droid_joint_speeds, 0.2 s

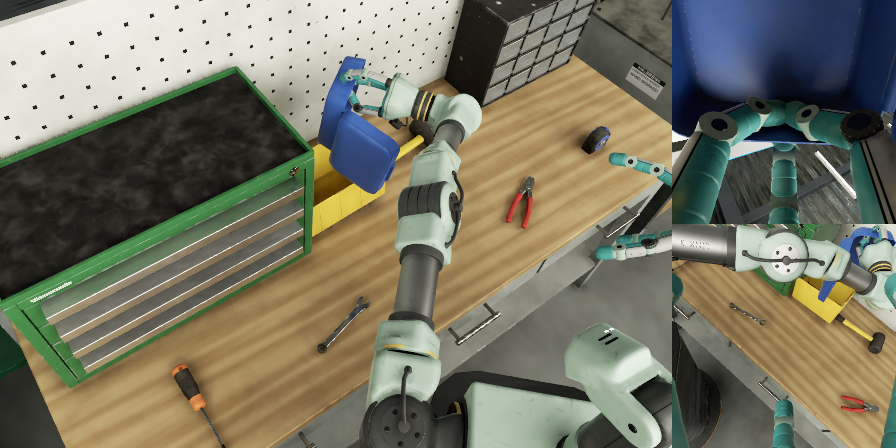R joints 97 34 -29 122 -103 100 -82, 349 -44 1358, 24 84 -49, 92 -36 -17, 142, tips 0 -82 147, 71 41 147, -71 41 147. L joints 98 1 -148 24 -159 109 -161, 736 392 1195, 21 98 1, -72 17 -67, 0, tips 0 7 144, 5 -1 145, -8 -4 146. Torso joints 375. Camera -209 302 2010, 58 5 -81, 16 -99 5

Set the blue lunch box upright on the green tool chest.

[0.01, 0.00, 0.00, 0.01, 0.00, 0.00, 0.01, 0.00, 0.000, 0.000, 0.000, 0.000, 0.000, 0.000, 0.000, 0.000, 0.000, 0.53, 0.36, 0.23, 0.96, 0.13, 0.12, 0.40, 0.80, 0.000, 0.000, 0.000, 0.000, 0.000, 0.000, 0.000, 0.000, 0.000, 0.000]
